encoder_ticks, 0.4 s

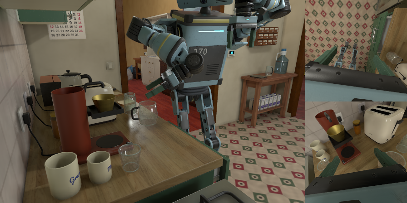R joints 113 46 -123 90 -114 116 -33, 449 -492 1016, -26 -83 -50, -96 29 3, 106. L joints 126 4 -91 82 -69 94 -102, 430 -46 1178, 0 0 -100, 0 -100 0, 110. Torso joints 490. Camera 1194 -714 1215, -91 29 -30, 31 95 -3
3335,2575,643,3073,755,3364,1670,106,3479,2097,1011,2976,1267,3114,885,110,490

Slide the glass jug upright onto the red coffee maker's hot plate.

3323,2431,480,3043,999,3363,1916,110,3478,2098,1011,2976,1267,3113,884,110,491
